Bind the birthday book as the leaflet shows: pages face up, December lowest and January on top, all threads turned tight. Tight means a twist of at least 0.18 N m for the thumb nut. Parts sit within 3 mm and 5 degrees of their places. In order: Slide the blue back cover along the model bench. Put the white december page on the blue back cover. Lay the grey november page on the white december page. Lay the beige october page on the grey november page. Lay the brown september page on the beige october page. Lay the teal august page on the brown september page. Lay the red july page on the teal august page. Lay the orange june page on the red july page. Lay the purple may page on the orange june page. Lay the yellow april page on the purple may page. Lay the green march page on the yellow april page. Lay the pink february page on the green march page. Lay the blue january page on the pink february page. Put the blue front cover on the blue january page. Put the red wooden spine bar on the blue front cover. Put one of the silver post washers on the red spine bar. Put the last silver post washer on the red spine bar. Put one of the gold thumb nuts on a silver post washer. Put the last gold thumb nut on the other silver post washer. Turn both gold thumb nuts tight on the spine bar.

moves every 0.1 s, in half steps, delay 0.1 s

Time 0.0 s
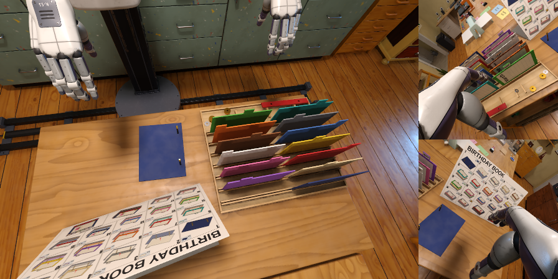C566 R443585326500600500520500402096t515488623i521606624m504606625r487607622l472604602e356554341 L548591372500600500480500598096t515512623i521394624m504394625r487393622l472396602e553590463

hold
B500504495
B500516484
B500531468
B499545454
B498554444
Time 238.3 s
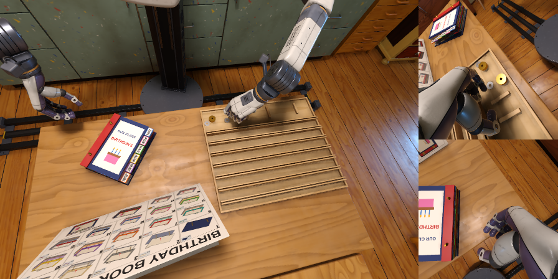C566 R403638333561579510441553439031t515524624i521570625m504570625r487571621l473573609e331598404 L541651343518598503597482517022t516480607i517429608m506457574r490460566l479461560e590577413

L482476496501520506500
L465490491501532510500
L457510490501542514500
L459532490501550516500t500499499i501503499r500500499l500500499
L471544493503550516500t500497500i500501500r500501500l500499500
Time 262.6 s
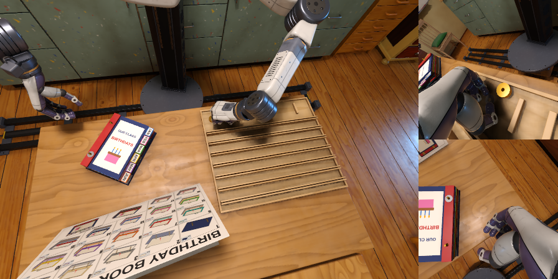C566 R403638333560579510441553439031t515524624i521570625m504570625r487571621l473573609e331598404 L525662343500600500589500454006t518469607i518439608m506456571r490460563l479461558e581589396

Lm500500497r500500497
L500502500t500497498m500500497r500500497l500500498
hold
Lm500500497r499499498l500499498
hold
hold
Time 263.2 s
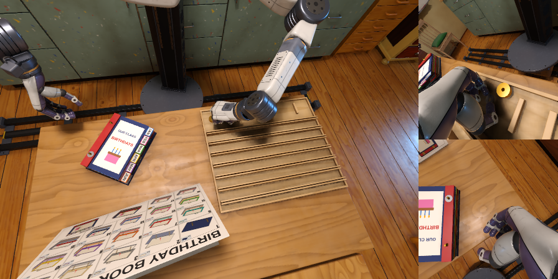C566 R403638334561579510441553439031t515524624i521570625m504570625r487571621l473573609e331598404 L525662343500600500589500454006t518469607i518439608m506456566r490460559l479461554e581590396

L500498500m500499499r500499499l500499499
L500490500
L500482500
L500476500
L500474500
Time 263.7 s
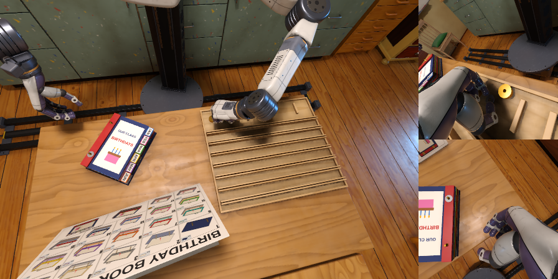C566 R403638333560579510441553439031t515524624i521570625m504570625r487571621l473573609e331598404 L525660343501600500589500454006t518469607i518439608m506455565r490459558l479459553e581589396

L500470500500498502500
L498452500500492502500
L492432499500482500500
L469416495500470500500
L445414491500458500500
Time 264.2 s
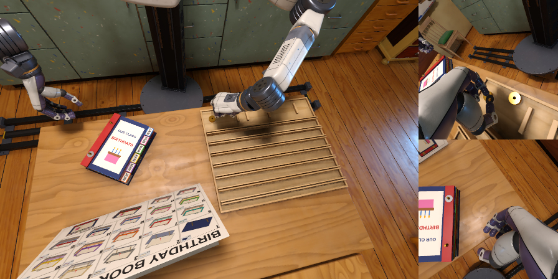C566 R403638333561579510441553439031t515524624i521570625m504570625r487571621l473573609e331598404 L524647343500600500593500462006t518469607i518439608m506455565r490459558l479459553e583585399

L419430489500450500500
L398452487500446500500e492490483
L384470484500444502500t499497498r500499499e483500469
L382482484500444502500e474504458
L380492485500444502500
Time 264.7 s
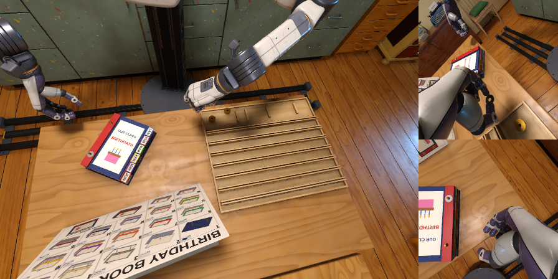C566 R403638333560579510441553439031t515524624i521570625m504570625r487571621l473573609e331598404 L500633339500600500600500507006t518469607i518439608m506455565r490458557l479459552e582582396

L380496483500442500500
L380500483500442500500
L380500483498444500500
L380504483498444500500
L380506483498442500500
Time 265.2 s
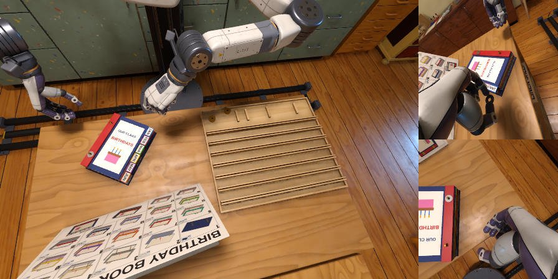C566 R403638333560579510441553439031t515524624i521570625m504570625r487571621l473573609e331598404 L470632335500600501585500553006t518469607i518439609m506455565r490458557l479459552e570586380

L378512483498442500500e381532424
L380516483498442500500e370534433
L382522482498444500500e359532444
L388532484500448500500
L411542488500456498500
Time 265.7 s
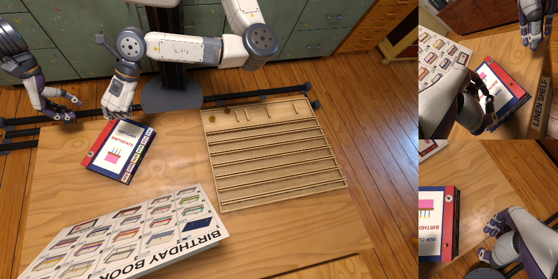C566 R403638333560579510441553439031t515524624i521570625m504570625r487571621l473573609e331598404 L440636330499600500549500587006t518469607i518439609m506455565r490458557l479459552e539594362

L437550492498466498500
L467548495498480498500
L490536499
L500518500500496500500
L500506500500498500500
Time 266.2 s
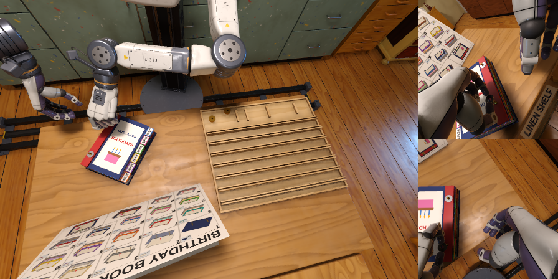C566 R403638333560579510441553439031t515524624i521570625m504570625r487571621l473573609e331598404 L429646328499600500530500595006t517469607i518439609m506455565r490458557l479459552e520601359

hold
L500500500
hold
L502504500
L502508500
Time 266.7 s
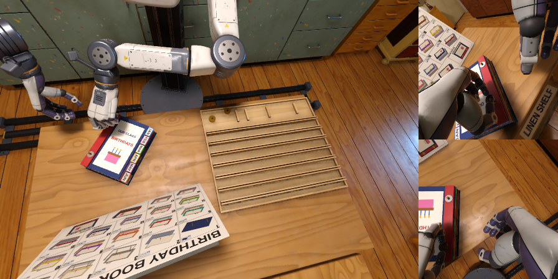C566 R403638333561579510441553439031t515524624i521570625m504570625r487571621l473573609e331598404 L428646328499600500530500595006t518469607i518439609m506455565r490458557l479459552e520602360

L502510500
L500510500
L500512500
L500512502
L500512502
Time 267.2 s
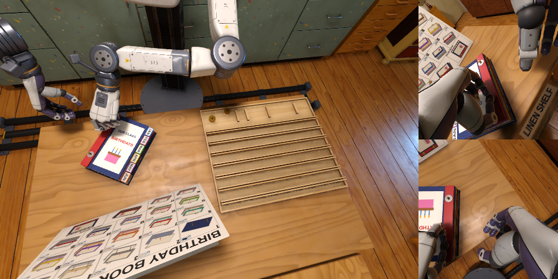C566 R403638333560579510441553439031t515524624i521570625m504570625r487571621l473573609e331598404 L429649328499600500530500595006t518469607i518439609m506455565r490458557l479459552e520603360

L500512500
L500512500
L500510500
L500508500
hold
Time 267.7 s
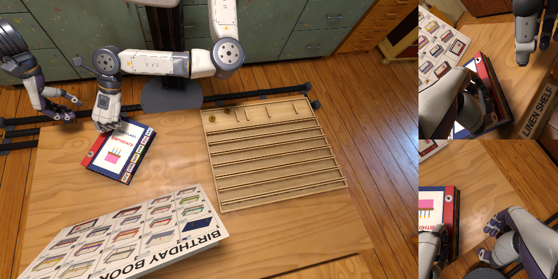C566 R403638333560579510441553439031t515524624i521570625m504570625r487571621l473573609e331598404 L429651328499600500530500595006t518469607i518439608m506455565r490458557l479459552e520604361

L500500500
hold
hold
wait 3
R498500498502500498500 Lt500498499
R494500499505500493500 Lt500499500i500502499
